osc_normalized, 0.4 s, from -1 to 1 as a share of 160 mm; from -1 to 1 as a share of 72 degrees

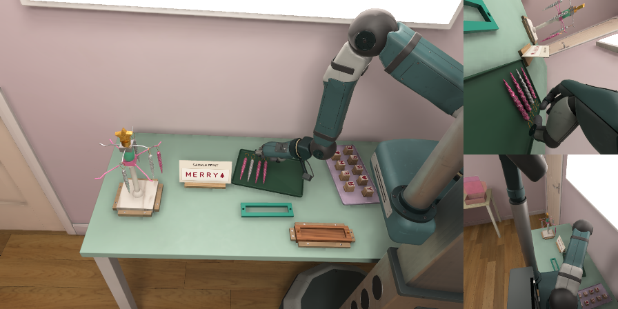R 312 438 38, 47 16 -87, 5 98 21, 6, tips 18 31 107, 18 62 108, 7 43 74. Base. Camera -490 537 872, 69 2 -72, 9 -99 6

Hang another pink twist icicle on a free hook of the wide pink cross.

[-0.001, -0.004, -0.130, 0.000, 0.000, 0.000, 0.87, 0.000, 0.000, 0.000, 0.000, 0.000, 0.000, 0.000, 0.000, 0.000, 0.000, 0.000, 0.000]
